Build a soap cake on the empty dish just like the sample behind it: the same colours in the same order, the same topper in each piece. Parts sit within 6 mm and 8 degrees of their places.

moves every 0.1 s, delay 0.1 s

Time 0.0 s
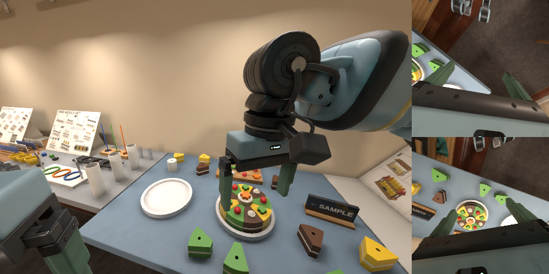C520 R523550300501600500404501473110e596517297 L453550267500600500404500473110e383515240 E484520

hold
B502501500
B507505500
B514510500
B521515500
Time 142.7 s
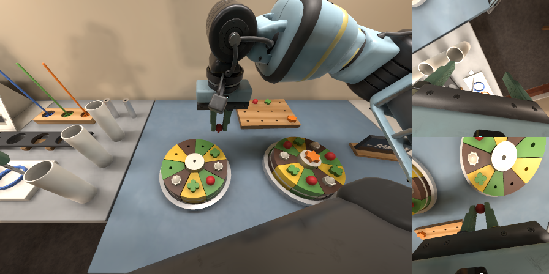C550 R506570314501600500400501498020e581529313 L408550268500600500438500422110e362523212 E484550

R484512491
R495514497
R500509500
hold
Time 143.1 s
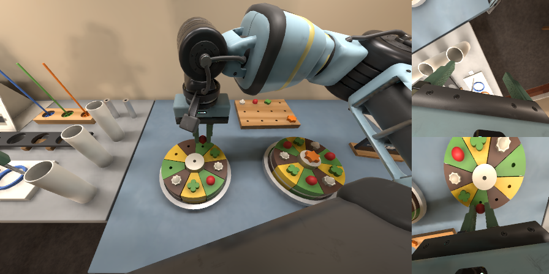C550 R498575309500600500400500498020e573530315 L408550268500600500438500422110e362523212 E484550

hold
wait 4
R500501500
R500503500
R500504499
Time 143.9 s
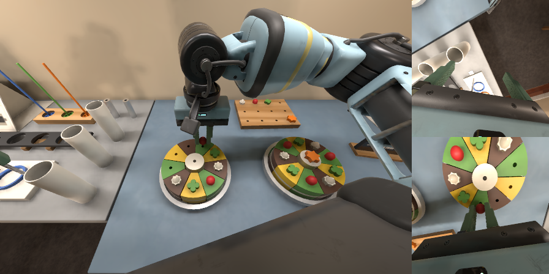C550 R498576309500600500400500498020e574530315 L408550268500600500438500422110e362523212 E484550

R500505499
R500506500
R500506500
R500506500
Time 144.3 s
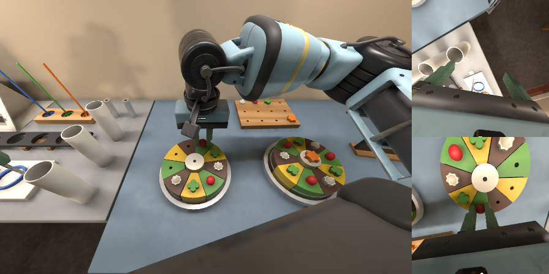C550 R498578309500600500400500498020e574531315 L408550268500600500438500422110e362523212 E484550

R500506500
R500505500
hold
hold
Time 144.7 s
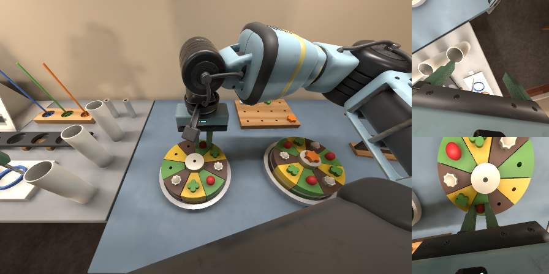C550 R498580309500600500400500498020e574533315 L408550268500600500438500422110e362523212 E484550

R500501500500500500510
R500501500500500500508
hold
hold
R500498500
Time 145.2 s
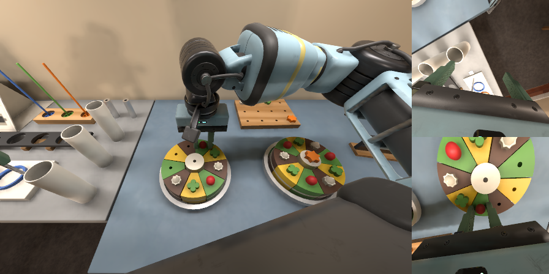C550 R498580308500600500400500498028e574533315 L408550268500600500438500422110e362523212 E484550

R500491500
R500483500
R501482501
R502486503500500500510
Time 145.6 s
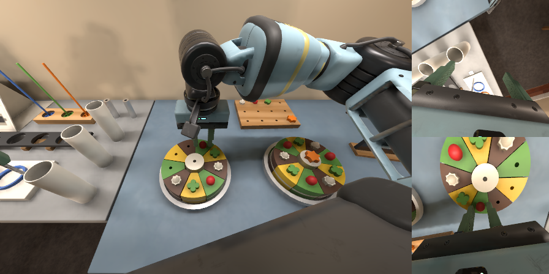C550 R498577309500600500400500498028e574531315 L408550268500600500438500422110e362523212 E484550

R508492514
R516498525
R525501538
R531500548
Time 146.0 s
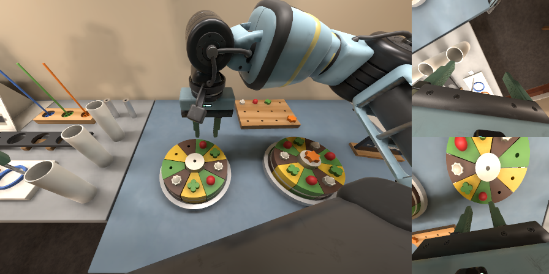C550 R502573314500600500400500498038e577530314 L408550268500600500438500422110e362523212 E484550

R534500554e524501495
R534501554
R534500554
R534500554
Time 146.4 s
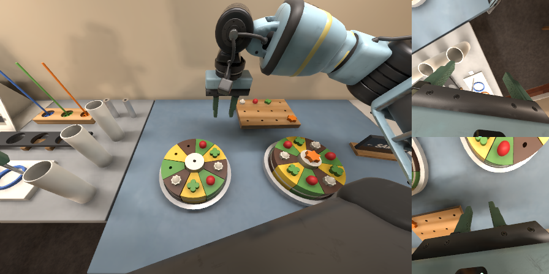C550 R515572335500600499400500498038e587531312 L408550268500600500438500422110e362523212 E484550

R535500554
R534502553
R531509549
R527516543501500499500
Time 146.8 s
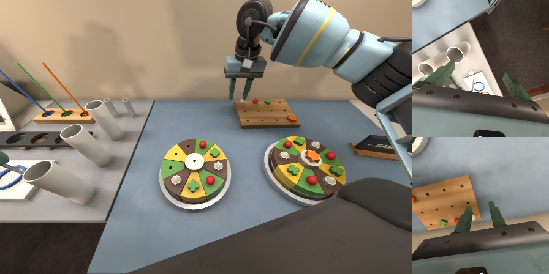C550 R530572358499600499400499498038e589533312 L408550268500600500438500422110e362523212 E484550

R519520530
R509518516
R502511506
hold
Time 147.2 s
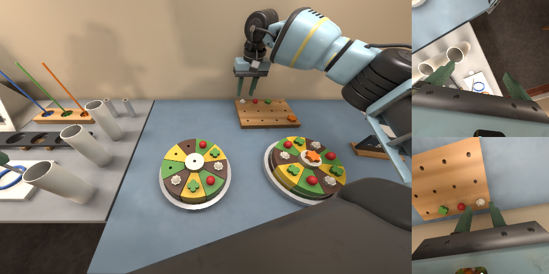C550 R539580371500600499400500498038e587536313 L408550268500600500438500422110e362523212 E484550

R500500500501500500500
R500500500
hold
hold
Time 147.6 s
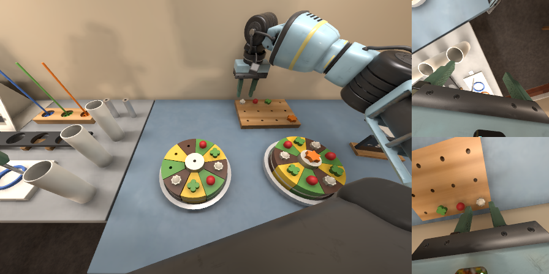C550 R539581372500600500400500498038e587536313 L408550268500600500438500422110e362523212 E484550

hold
R499505500
R500511500
R500515500
R500515500
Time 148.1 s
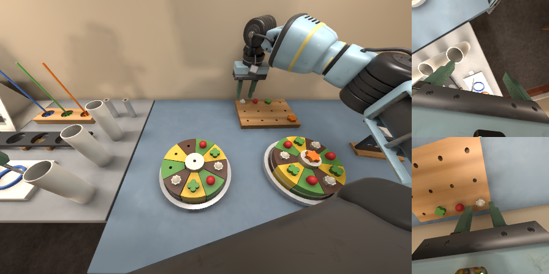C550 R539583372500600500400500498038e587537313 L408550268500600500438500422110e362523212 E484550

R500513500
R500510500500500500482
R500506500
hold
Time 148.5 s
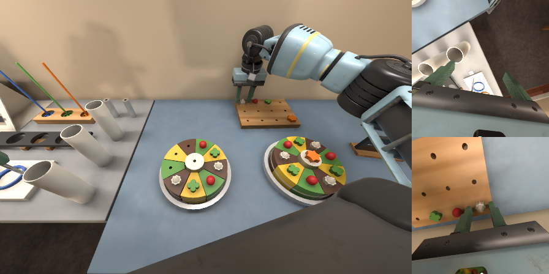C550 R539588372500600500400500498037e587540313 L408550268500600500438500422110e362523212 E484550

R500501500
hold
R500501500500500500495
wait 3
R500491500
R498478498
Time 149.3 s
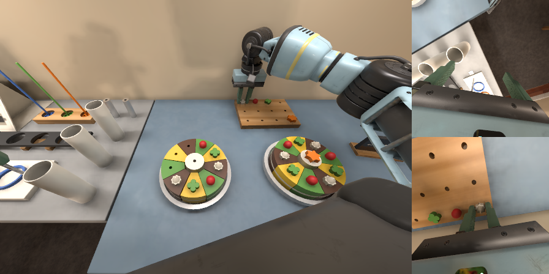C550 R539589372500600500400500498024e587540313 L408550268500600500438500422110e362523212 E484550

R492463491e498480500
R484456481
R474462468
R466476458
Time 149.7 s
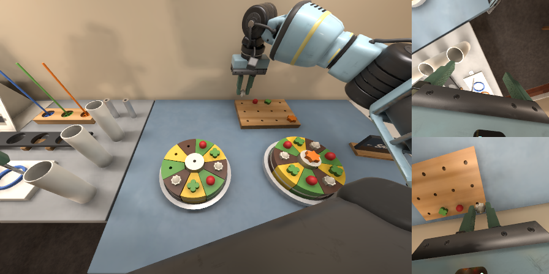C550 R534573366500600500400500498024e587533313 L408550268500600500438500422110e362523212 E484550

R462489453499501500500
R460496450
R460500450e490496501
R460501450499501501500
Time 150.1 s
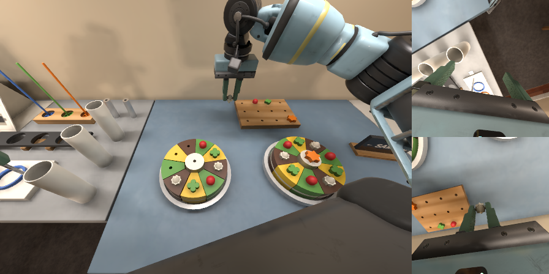C550 R518569346501600500400501499024e585531313 L408550268500600500438500422110e362523212 E484550

R460500450
R459500449
R460500450
R462500452
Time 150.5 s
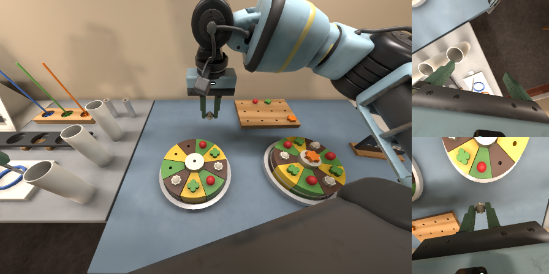C550 R501569325500600500400500499024e577529314 L408550268500600500438500422110e362523212 E484550

R468500460499501500500
R475501469e475495500
R486506483e488498500
R495511493
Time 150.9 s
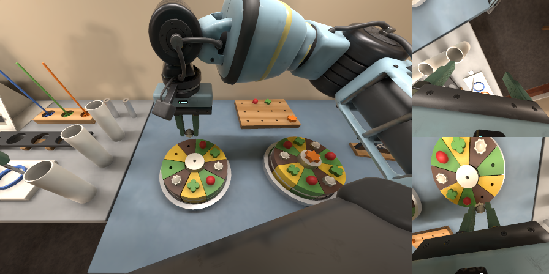C550 R488569309501600500400501500024e564527315 L408550268500600500438500422110e362523212 E484550

R499514499
R500515500
R500509500
hold
